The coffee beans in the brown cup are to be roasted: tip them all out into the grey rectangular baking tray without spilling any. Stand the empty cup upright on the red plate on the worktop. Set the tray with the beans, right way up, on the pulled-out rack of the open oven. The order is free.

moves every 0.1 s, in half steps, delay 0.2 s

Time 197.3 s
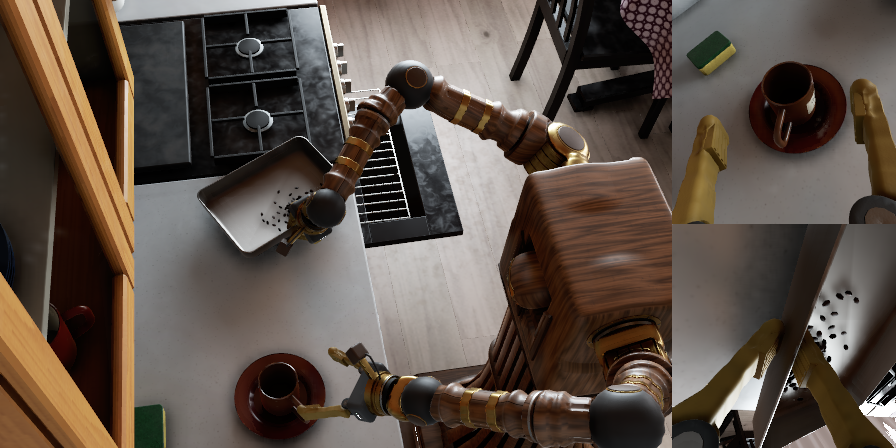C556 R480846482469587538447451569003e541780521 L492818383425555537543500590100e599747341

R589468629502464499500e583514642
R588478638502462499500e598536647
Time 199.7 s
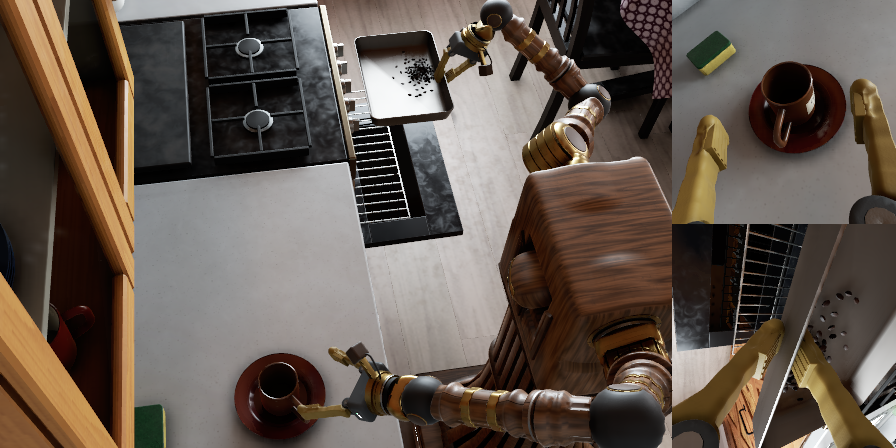C556 R564856596451587492414451488003e650842565 L492818383425555537543500590100e598747341

R489650528e482528492
R475644520e480504510
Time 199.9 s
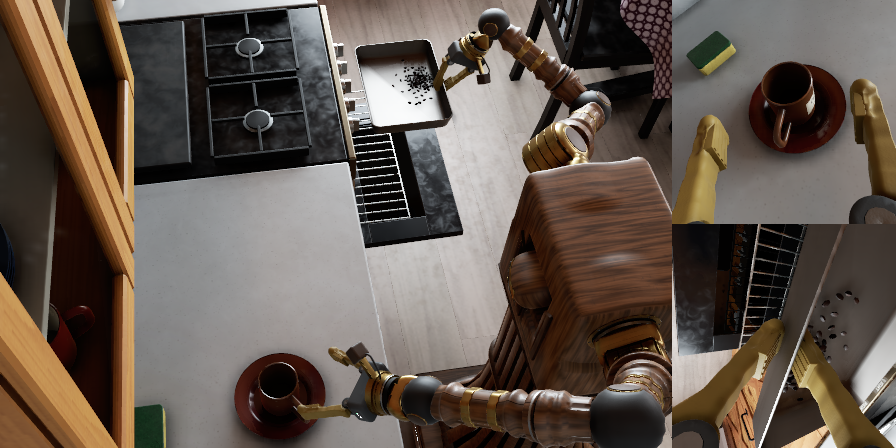C556 R564868600451587492414451487003e651845562 L492818383425555537543500590100e598747341

R464640511e474478529
R448632504e459474539
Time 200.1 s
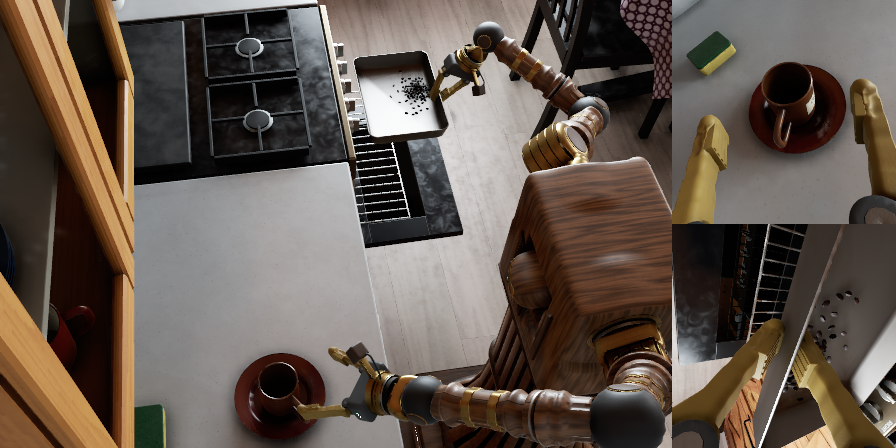C556 R563880602451587492414451487003e650848561 L492818383425555537543500590100e598747341

R435624499e435494537
R423614495e415516530
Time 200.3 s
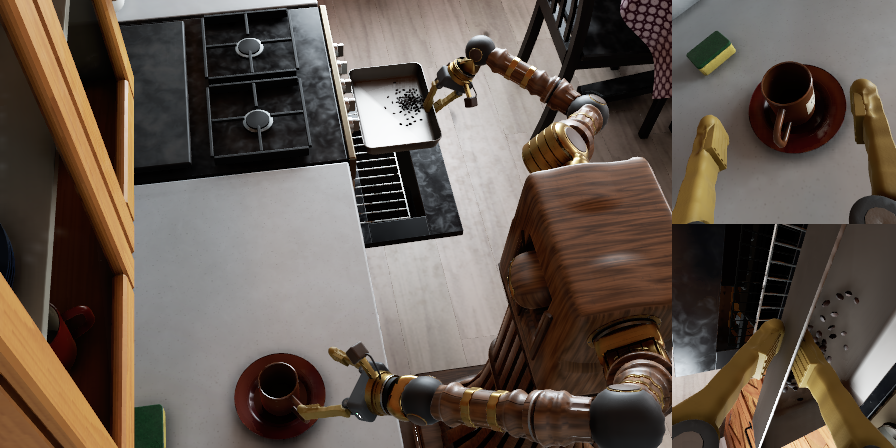C556 R559891603451587492414451487003e650848561 L492818383425555537543500590100e598747341

R415606491e400530523
R410596489e393534517
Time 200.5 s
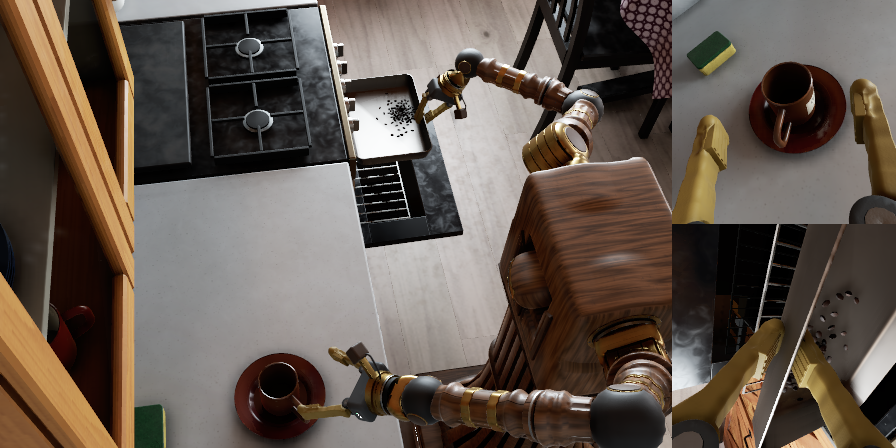C556 R554902602452587492414451487003e647846564 L492818383425555537543500590100e599747341

R412588488e391536511
R421578489e395534505
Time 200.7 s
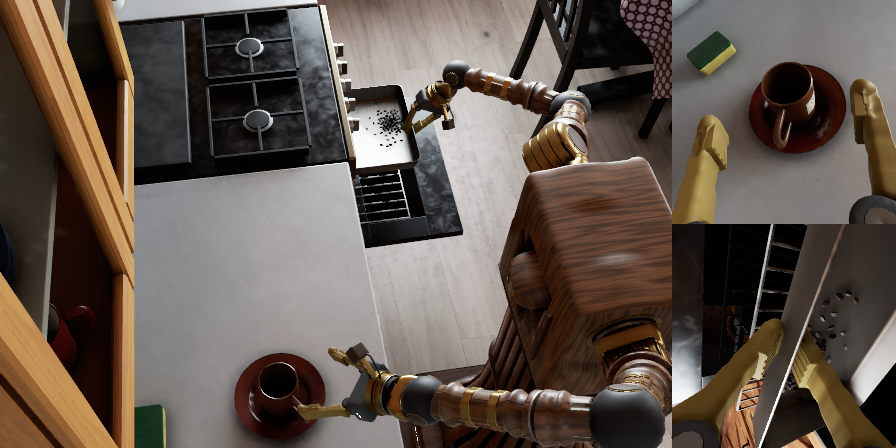C556 R547911602452587492414451488003e641848566 L492818383425555537543500590100e599747341

R433566491
R449552494
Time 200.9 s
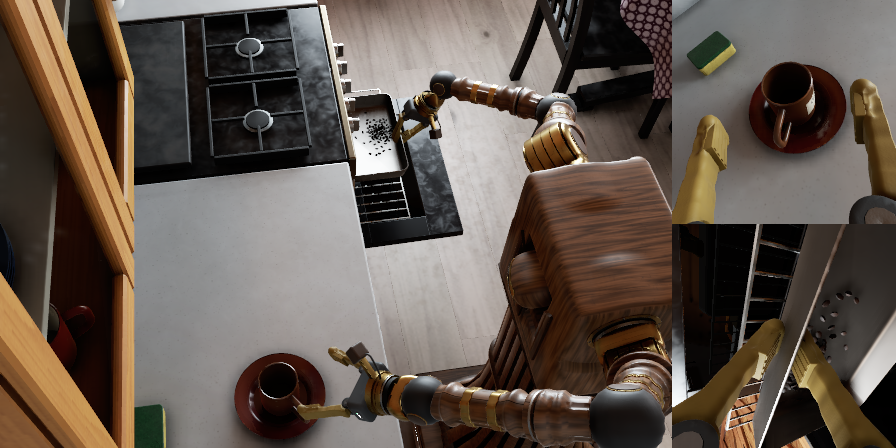C556 R540919601452587492414451488003e633851566 L492818383425555536543500590100e598747341

R462540495e431508504
R477526496e448502504
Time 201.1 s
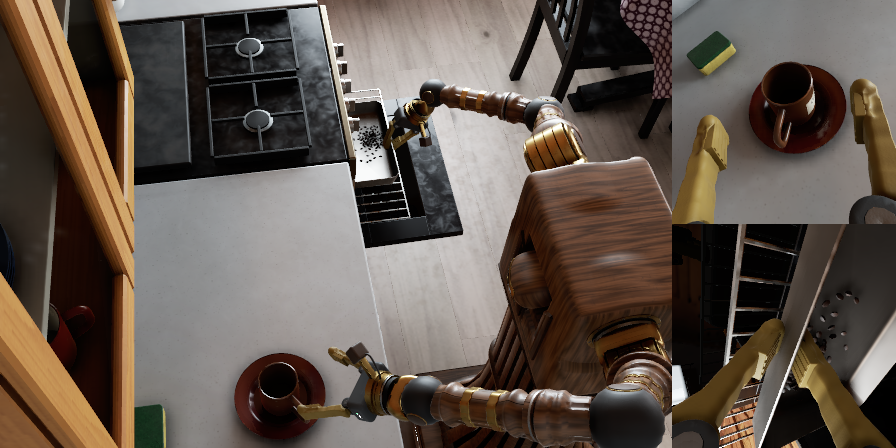C556 R535924600452587492414451487003e627854566 L492818383425555536543500590100e598747341

R489516498e461500504
R496508500
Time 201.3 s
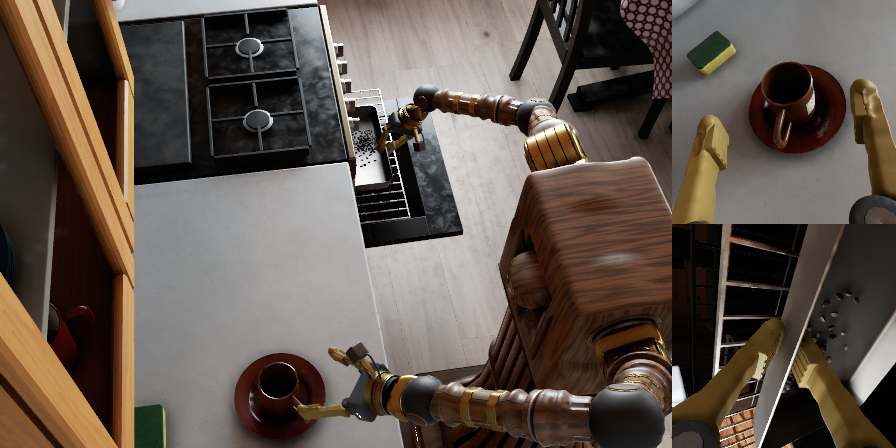C556 R531928599452587492414451487003e622855566 L492818383425555536543500590100e598747341

hold
R502498499
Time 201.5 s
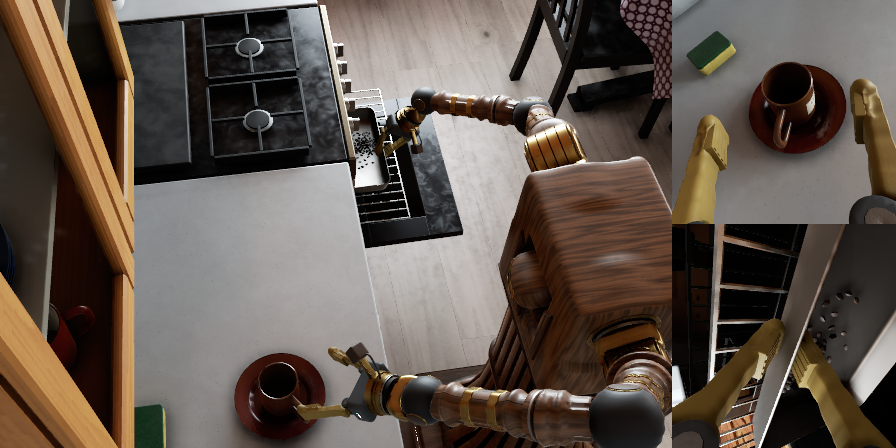C556 R531929599451587492414451487003e620854567 L492818383425555537543500590100e598747341

hold
R504496499500500504500
